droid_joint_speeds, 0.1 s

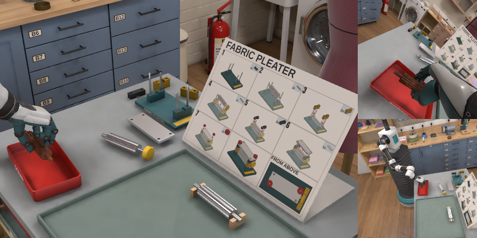R joints 31 17 76 37 -77 -36, 580 -302 79, 0 0 -100, 85 53 0, 20, tips 16 30 124, 23 65 125, 6 65 125, -10 43 56, -22 42 51. Torso joints 457. Base. Camera 822 -1369 786, 8 85 -52, 99 -10 0

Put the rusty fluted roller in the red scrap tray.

[0.09, -0.03, -0.47, 0.07, 0.25, -0.32, 0.94, 0.000, 0.000, 0.000, 0.000, 0.000, 0.000, 0.000, 0.000, 0.000, 0.000, 0.000, 0.000, 0.000, 0.000, 0.000, 0.000, 0.000, 0.000, 0.00]
